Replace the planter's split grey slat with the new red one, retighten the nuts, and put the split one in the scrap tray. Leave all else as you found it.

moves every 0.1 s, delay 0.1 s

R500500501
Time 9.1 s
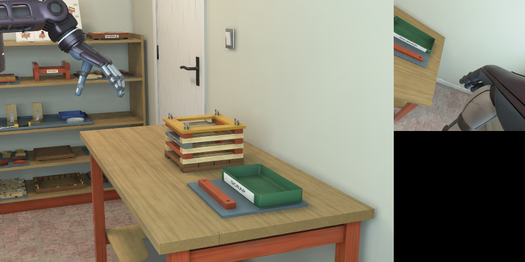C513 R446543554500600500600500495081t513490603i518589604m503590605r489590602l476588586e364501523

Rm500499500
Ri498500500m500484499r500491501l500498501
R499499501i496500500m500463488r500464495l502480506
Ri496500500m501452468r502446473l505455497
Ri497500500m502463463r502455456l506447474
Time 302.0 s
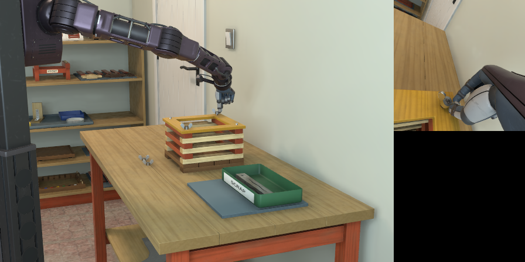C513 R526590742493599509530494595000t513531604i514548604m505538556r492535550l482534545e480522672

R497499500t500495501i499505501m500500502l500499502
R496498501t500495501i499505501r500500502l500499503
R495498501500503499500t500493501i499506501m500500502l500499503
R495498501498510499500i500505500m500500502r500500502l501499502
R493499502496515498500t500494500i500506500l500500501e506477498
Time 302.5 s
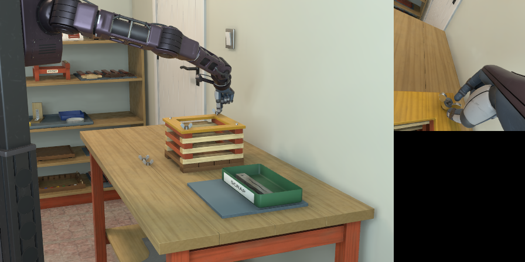C513 R525589742493599509531493595008t512525604i513554605m505538558r492535551l482533548e480522672

R492499504496517498500i500504500m500500502r500500502l501500501e505471507
R492499506496517498500t500495500i500505500m500500502l500500501
R493500507496517499500
R496500508496517499500t500495500i500504500r500499501e495478527
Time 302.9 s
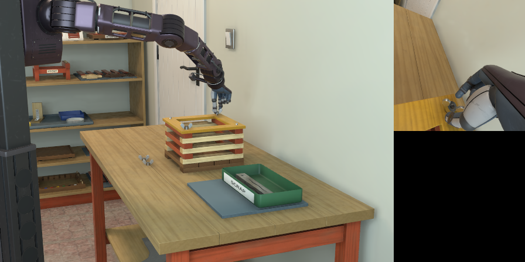C513 R523589743497600505550497587016t512519604i513559605m505537560r492535553l482533549e482512673

R498499509496518499500t500497500i500503500m500499502e493485526
R500499510497515498500t501497500i500503500e493494522
R501499510r500499501e495503513
R502499510t501500500
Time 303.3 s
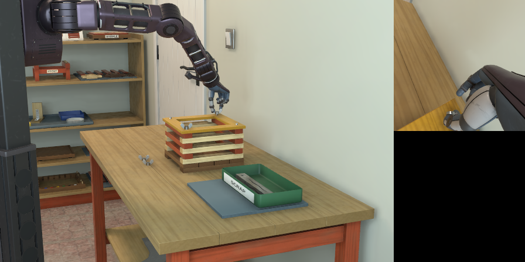C513 R523589747500600500567500574023t512514605i513564605m505537562r492534554l482533550e480505683

R504499510500501500500
R505499509t502504500
R507499507
R508500505t502507499
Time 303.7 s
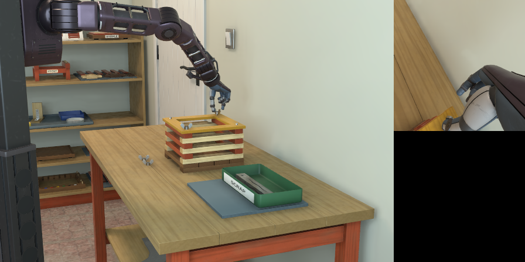C513 R525589750500600500569500572028t512510605i513565605m505536563r492534555l482533550e478509686

R510500502
R510500499t501508499
R509500495t499507499
R508499493t498506500
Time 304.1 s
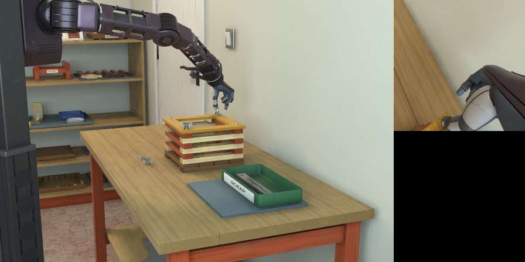C513 R528590751500600500569500572025t515513604i513565605m505536563r492534555l482533550e477513687

R507499491t497505500
R505499490t496503500
R502500489t495501500
R500500488t494499500
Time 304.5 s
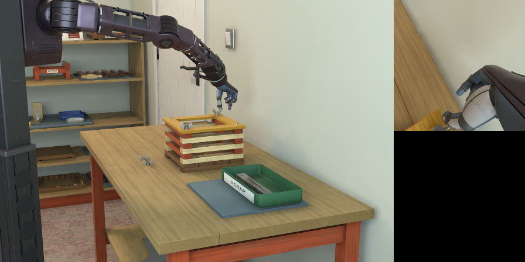C513 R531589749500600500569500572019t516519604i513565605m505536563r492534555l482533550e478515686

R498500487t494497500e506498485
R495500488t495496500e506497484
R492500490t496494500e505495485
R490500492t498493501e505495489
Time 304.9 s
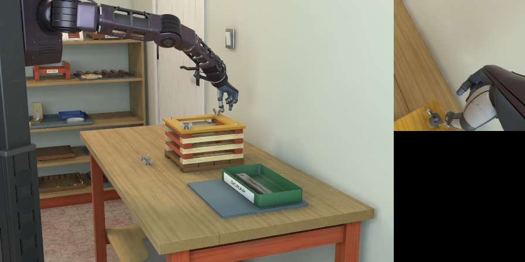C513 R531590745500600500569500572018t512520604i513565605m505536563r492534555l482533550e480513681

R488500494t499492501e504495489
R487499497t500493501e503496490
R487499500t502494500e502498493
R488499503t503495500
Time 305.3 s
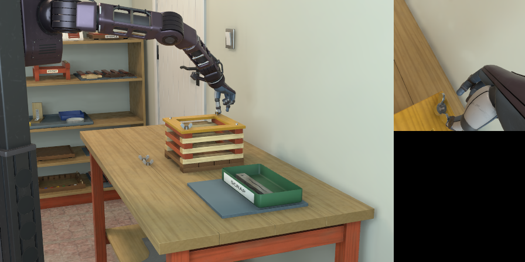C513 R528590743500600500569500572023t508515604i513565605m505536563r492534555l482533550e481511677

R488499505t504496500
R490499507t505498500
R491499508
R494499509t505500500
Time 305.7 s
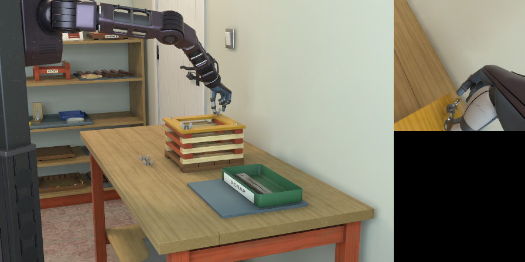C513 R524590744500600500569500572027t509511604i513565605m505536563r492534555l482533550e481511677

R496499510t505501500
R499499511t506502500
R501499511t505503500
R503499509t505504500
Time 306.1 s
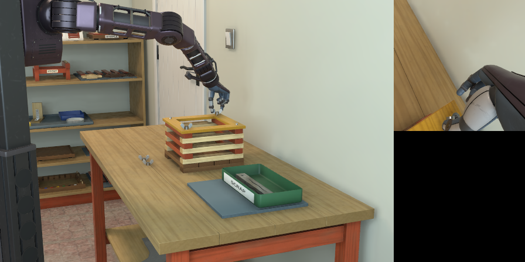C513 R523590748500600500569500572028t512510604i513565605m505536563r492534555l482533550e480512680

R506499507t503506500
R508499506
R509499504t501507500
R509500501t500508500
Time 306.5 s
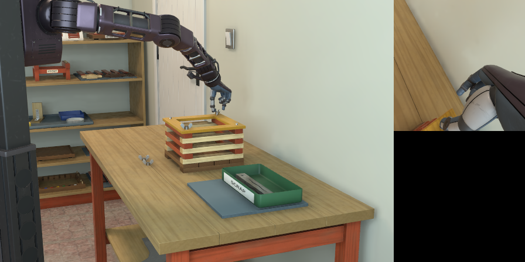C513 R526590751500600500569500572028t516510604i513565605m505536563r492534555l482533550e479514684

R509499498t499508500
R509499495t497507500
R508499493t496506500
R507499491t495504500
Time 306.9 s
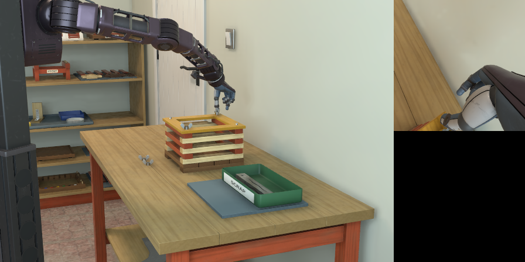C513 R529590751500600500569500572023t517515605i513565605m505536563r492534555l482533550e477517685

R505500490t495502499
R502500489t494500499
R499500488t494498499
R496500488t494496500
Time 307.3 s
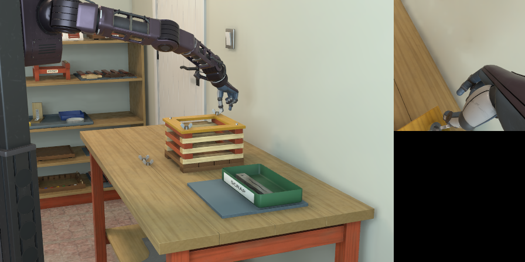C513 R532590748500600500569500572018t515520604i513565605m505536563r492534555l482533550e478517683

R494500488t495495500
R491500491t497493500
R490500492t498492501e504489491
R488499495t500492501
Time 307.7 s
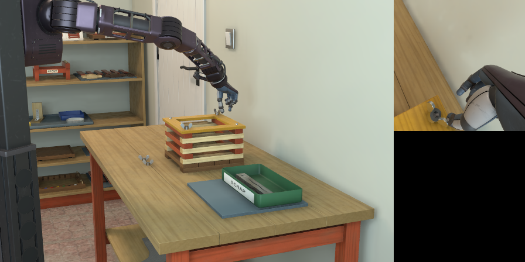C513 R531590744500600500569500572019t510519604i513565605m505536563r492534555l482533550e480515678

R487499497t501493501
R486499501t503495500
R487499503t504496500
R489499506t505497500
